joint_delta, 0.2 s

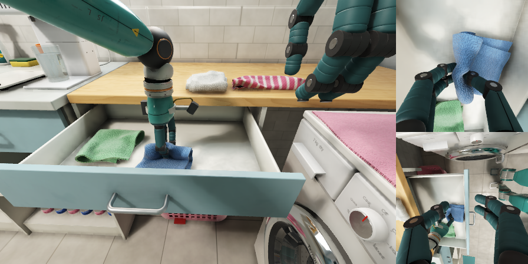R joints 97 60 -75 122 92 -84 -94, 391 -120 1015, 14 0 -99, -99 4 -14, 47, tips 0 -33 146, 12 32 147, -12 32 147. L joints 91 25 -105 56 -70 64 -138, 531 82 788, -9 0 -100, -100 4 9, 5, tips 0 7 146, 12 -16 147, -12 -15 147. Torso joints 486. Base. Head 0 33. Camera 197 0 1063, 84 0 -54, 0 -100 0

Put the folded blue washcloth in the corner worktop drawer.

R500500500500500500500501t500500500i500500500m500500500 L501500498500492490504495t500485492i500512496m500513495 B500500500
